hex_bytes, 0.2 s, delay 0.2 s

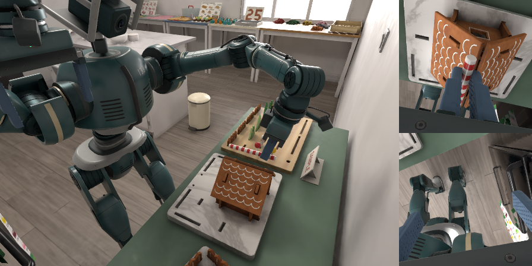R -259 180 362, 0 100 0, -64 0 -77, 110. L 170 374 465, -19 98 11, -49 0 -87, 11. Base. Camera 573, -1 55 83, 100 1 0

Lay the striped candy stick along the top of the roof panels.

80080080080080080000080A80F82C800800800EF0800800800
